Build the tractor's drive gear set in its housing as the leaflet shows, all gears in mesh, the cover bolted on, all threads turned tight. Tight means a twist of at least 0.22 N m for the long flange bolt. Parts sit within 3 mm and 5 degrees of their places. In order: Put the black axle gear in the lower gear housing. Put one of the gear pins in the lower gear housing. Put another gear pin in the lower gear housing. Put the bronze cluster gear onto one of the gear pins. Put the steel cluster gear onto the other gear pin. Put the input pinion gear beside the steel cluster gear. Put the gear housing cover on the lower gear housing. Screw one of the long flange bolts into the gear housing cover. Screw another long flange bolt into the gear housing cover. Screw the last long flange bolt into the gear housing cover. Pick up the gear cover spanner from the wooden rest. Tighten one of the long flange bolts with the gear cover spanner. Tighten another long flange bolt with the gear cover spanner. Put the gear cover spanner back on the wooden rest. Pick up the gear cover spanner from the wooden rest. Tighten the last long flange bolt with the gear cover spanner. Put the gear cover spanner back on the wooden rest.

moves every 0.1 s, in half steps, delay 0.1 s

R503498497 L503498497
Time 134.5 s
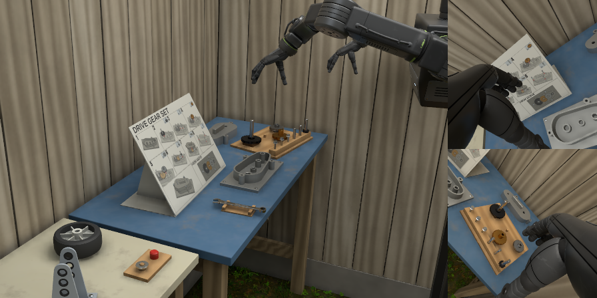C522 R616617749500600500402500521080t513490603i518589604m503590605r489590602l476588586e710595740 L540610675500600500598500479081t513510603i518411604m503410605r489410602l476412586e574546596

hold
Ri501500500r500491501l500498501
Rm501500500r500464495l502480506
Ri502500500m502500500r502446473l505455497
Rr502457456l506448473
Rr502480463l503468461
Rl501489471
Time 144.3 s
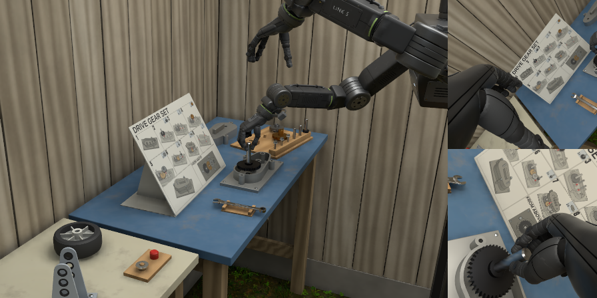C522 R525666668500600500402500482007t513530604i521550605m505549604r492535547l482535543e618625700 L531571575500600500579500439081t513510603i518411604m503410605r489410602l476412586e604552515

hold
R506500503500500506500
R508504506501500510500
R508508506501500510500
R507510505
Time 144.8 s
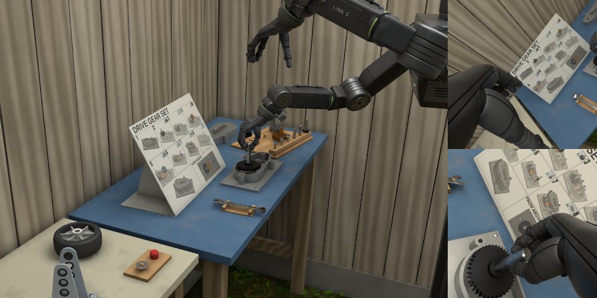C522 R525667668498600500402498482007t513530604i521550605m505549604r491536547l482535543e619626700 L531572575500600500579500439081t513510603i518411604m503410605r489410602l476412586e604552515

R504508502
R504508502
R503506500
R504506502
R504508502
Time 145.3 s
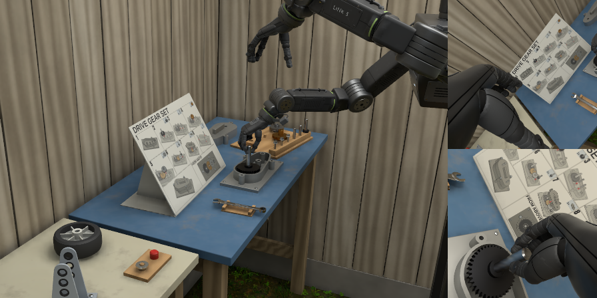C522 R525670668495600501402495482007t513530604i521550605m505549604r491536547l482535543e620627700 L531571575500600500579500439081t513510603i518411604m503410605r489410602l476412586e604552515

R504512502t503520492i496486494m500492496
R503512500
R503510500
hold
hold
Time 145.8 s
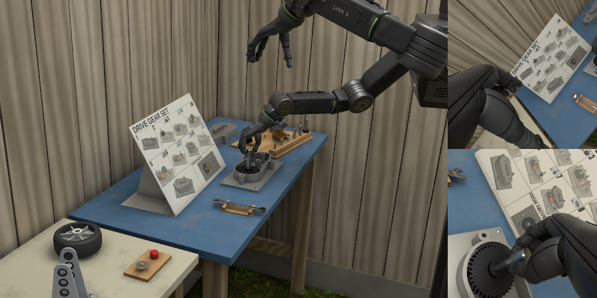C522 R525672668495600501402495482007t513530604i521550605m505549604r491536547l482535543e621628700 L531571575500600500579500439081t513510603i518411604m503410605r489410602l476412586e604552515

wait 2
R504498502t501510496i498493497m500496498
R504496502t499500500i500499500m500499500
Rt500499500i500501500m500501500
R504494502t500499500i500502500m500502500
R504494502t500498500i500502500m500502500
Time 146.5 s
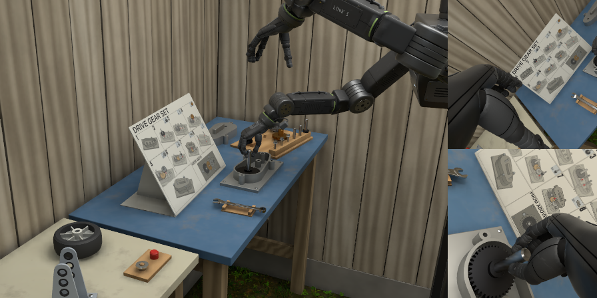C522 R525673668495600501402495482010t512528604i521552606m505550605r491536547l482535543e621628700 L531571575500600500579500439081t513510603i518411604m503410605r489410602l476412586e604552515

R503492500t500497500i500502500m500503500
R501482501t500492500i500508500m500509500r500499503l500499503
R501468501t500492500i499507500m500511500
R503458503m500507500r500498506l501498505
R504454502m500502500r500500503l500500503
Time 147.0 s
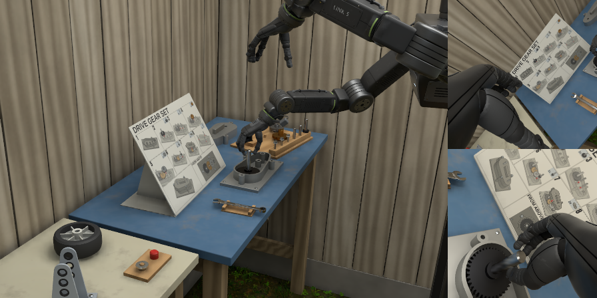C522 R525670668495600500402495482027t512520604i521560606m505561605r491535549l481534545e620627700 L531571575500600500579500439081t513510603i518411604m503410605r489410602l476412586e604552515

R504466502r500500503
Rl500500501
R501490501r500500502
Rl501500501
Rl501500501
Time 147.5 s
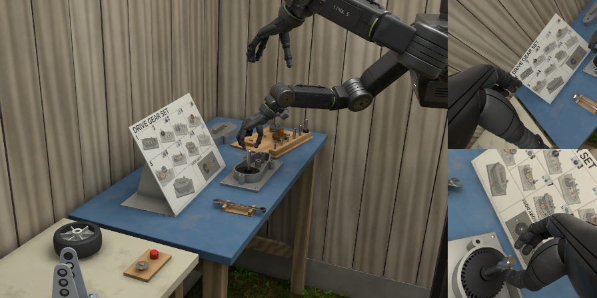C522 R526665668495600500402495482029t512518604i520560606m505561605r491535553l481533548e620627701 L531571575500600500579500439081t513510603i518411604m503410605r489410602l476412586e604552515

Rr500500501
R503498506t500497500i500503499m500503500
R509500527t500494500i500506499m500505500r500499501l500500501
R514504553i500505500
R521506584l500499501
R526508604
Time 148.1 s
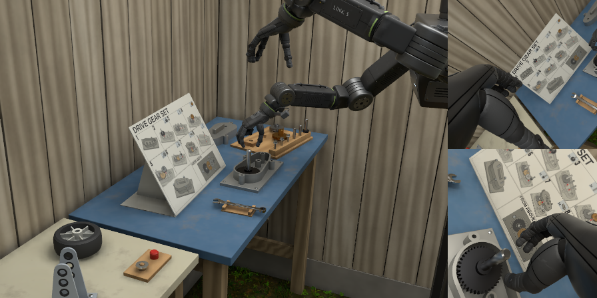C522 R526665673495600501402495482039t512513604i520566605m505565605r491534555l482533550e621627703 L531571574500600500579500439081t513510603i518411604m503410605r489410602l476412586e604552515

R530510620500500497500
R531510627
R532510631
R533510633
R538510632500500497500
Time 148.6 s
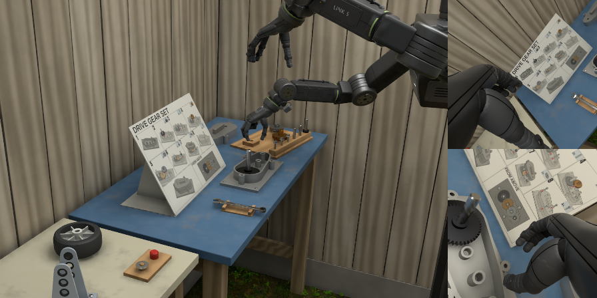C522 R532667696496600500402496482040t512513604i520566605m505566605r491534555l482532550e628626716 L531571575500600500579500439081t513510603i518411604m503410605r489410602l476412586e604552515

R546510629
R559510622
R574510615
R585510606499500499500
R593510600
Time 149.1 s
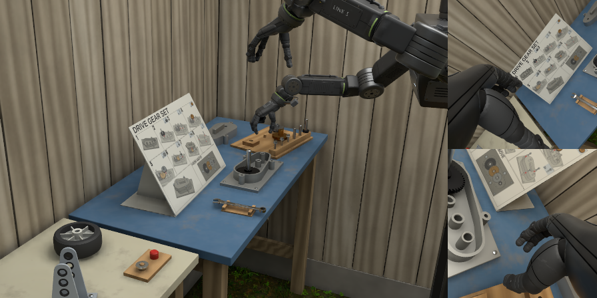C522 R540669719497600500402498482040t512513604i520566605m505566605r491534555l482532550e639623728 L531571575500600500579500439081t513510603i518411604m503410605r489410602l476412586e604552515

R595510597500500497500
R596508594
R596508594500500497500e577462551
R594508593
R587508585500500497500
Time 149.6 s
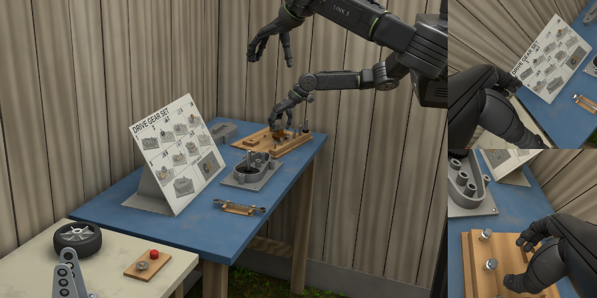C522 R561672740499600500402499482040t512513604i520566605m505566605r491534555l482532550e656618739 L531571575500600500579500439081t513510603i518411604m503410605r489410602l476412586e604552515

R579506577
R563504562
R549504547
R532502528
hold
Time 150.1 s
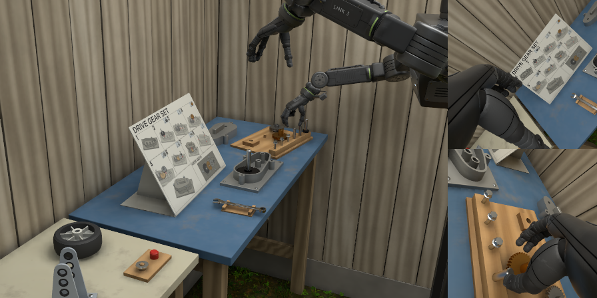C522 R574673753499600500402499482040t512513604i520566605m505566605r491534555l482532550e667611745 L532571575500600500579500439081t513510603i518411604m503410605r489410602l476412586e604552515

R508500506
hold
hold
hold
R501506499500498500500t501503500i500497500m500498500
R503514497t501506500i500495500m500496500
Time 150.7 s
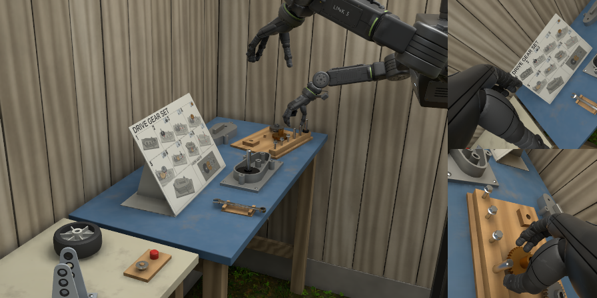C522 R575673755500600500402500482040t512513604i520566605m505566605r491534555l482532550e668611746 L531571575500600500579500439081t513510603i518411604m503410605r489410602l476412586e604552515

R503522497i500495500m500496500
R503526497t500504500i500495500m500496500
R501526499t500504500i500495500m500496500
R501522499i500495500m500496500
R501518499t500503500i500495500m501496500
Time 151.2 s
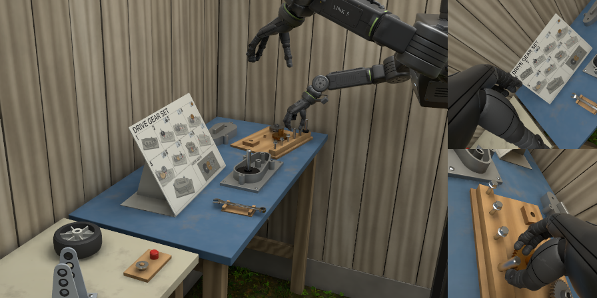C522 R575677755500600500402500481028t513519604i520559605m505560605r491534555l482532550e667613745 L531571575500600500579500439081t513510603i518411604m503410605r489410602l476412586e604552515

R501514499t500504500i500495500m501496500
Ri500495500m500496500
R503504500t500504500i500495500m500496500
Rt500504500i500495500m500496500
Rt500504500m500496500
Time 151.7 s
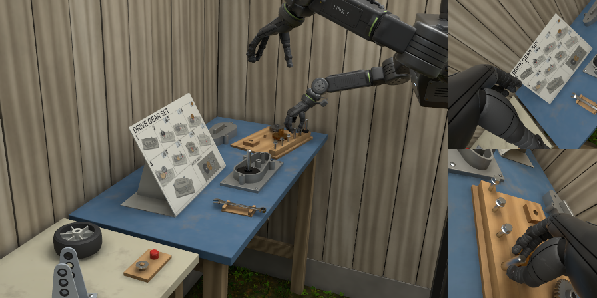C522 R575680755500600500402500481015t513524604i520550605m505554605r491534555l482532550e666614744 L531571575500600500579500439081t513510603i518411604m503410605r489410602l476412586e604552515

Rt500504500m500496500
Rt499504500m500496500
Rt500501500i500499500m500499500
Rt500506498i499495499m500498499r500500499l501500499
R501494499t501510497i499493498m499496498r500500497l501500498
R501472499t501511496
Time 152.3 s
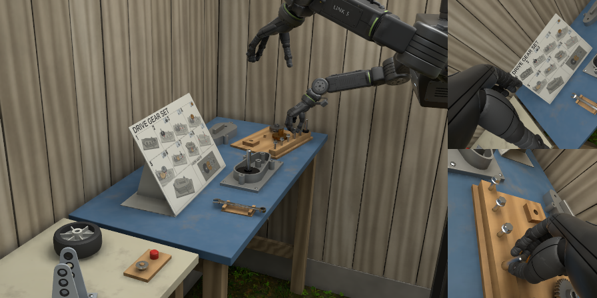C522 R575680755500600500402500482007t513529604i520547606m505549605r491534555l482532550e667614744 L531571575500600500579500439081t513510603i518411604m503410605r489410602l476412586e604552515

R500450494i499494498m500494498l501500498
R498442469r500500498l501500498
R494448435m500493497r500500498
R489462403r500500498l500500498
R486476382r500500498l500500498
